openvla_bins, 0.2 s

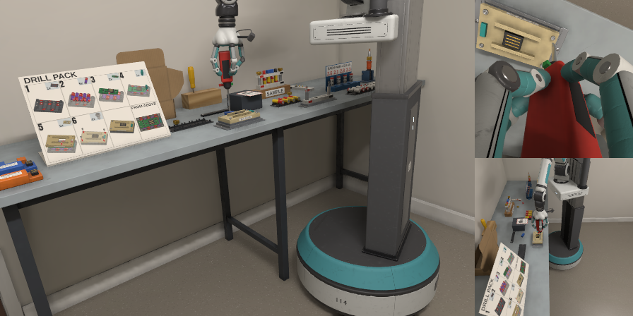R -33 -312 1311, 1 94 34, -100 3 -5, 46, tips 0 -19 146, 25 -10 146, 22 30 146, -23 30 146, -26 -10 145. Base. Camera 1183, -8 -94 -34

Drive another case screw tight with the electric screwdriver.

128 138 130 129 128 128 50 128 128 128 128 128 128 128 128 128 128 128 128 128 128 128 128 128 128
